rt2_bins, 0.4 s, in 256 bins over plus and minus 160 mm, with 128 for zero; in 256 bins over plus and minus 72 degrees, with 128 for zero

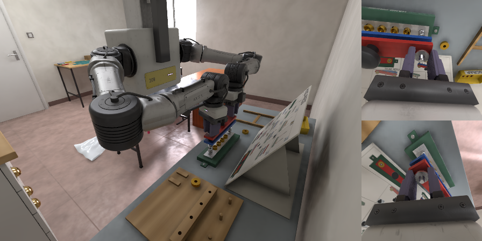R 416 -95 140, 0 0 -100, -93 38 0, 25. L 414 90 142, 0 0 -100, 8 100 0, 27. Base. Camera 676 -587 472, -56 68 -47, 78 62 -4

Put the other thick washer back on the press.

0 128 128 122 128 128 128 254 128 128 121 128 128 128 255 128 128 128
